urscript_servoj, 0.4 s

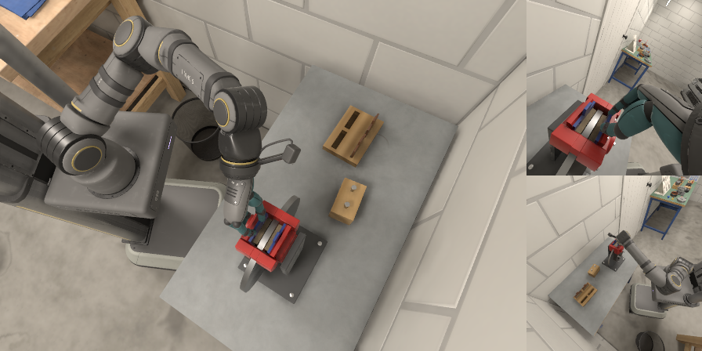R joints -57 70 -106 95 35 73 80, 480 -133 291, 30 -19 -93, -43 -90 5, 10, tips 13 23 105, 13 53 106, 5 38 53. Torso joints 515. Base. Camera 554 -234 846, -12 33 -94, 99 12 -9
servoj([-1.0008, 1.2231, -1.8478, 1.6658, 0.6160, 1.2710, 1.3950])
rq_move(224)
set_thumb([0.013, 0.023, 0.105])
set_index([0.013, 0.053, 0.106])
set_middle([0.005, 0.038, 0.053])
set_torso([0.515])
set_base([0.000, 0.000, 0.0000])

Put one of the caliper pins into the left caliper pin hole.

servoj([-0.9787, 1.1798, -1.8842, 1.5975, 0.5817, 1.3245, 1.3801])
rq_move(196)
set_thumb([0.013, 0.018, 0.105])
set_index([0.013, 0.062, 0.105])
set_middle([0.005, 0.036, 0.059])
set_base([0.000, 0.000, -0.0001])
